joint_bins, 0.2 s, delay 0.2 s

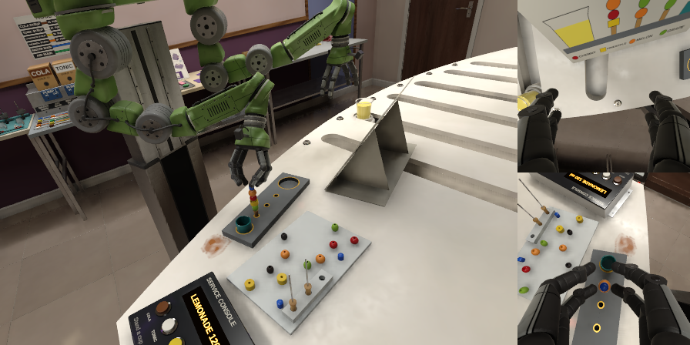R joints -36 -31 88 50 75 161 -60, 413 -106 151, 11 -53 -84, -98 -20 0, 22, tips 19 -19 146, 18 19 146, -18 18 146, -18 -18 146. L joints 34 -5 94 30 75 -165 115, 448 443 241, 0 0 -100, -28 -96 0, 126, tips 18 74 147, 18 -74 147, -18 -74 147, -18 74 147. Torso joints 829. Base. Camera 881 -604 595, -55 65 -52, 80 58 -14

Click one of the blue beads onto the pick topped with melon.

140 125 123 148 151 130 122 45 128 128 128 128 128 128 128 128 128 128 128 128 128 128 128 128 128 128 128 255 128 128 128 128 128 128 128 128 128 128 128 128 128 128 128 128
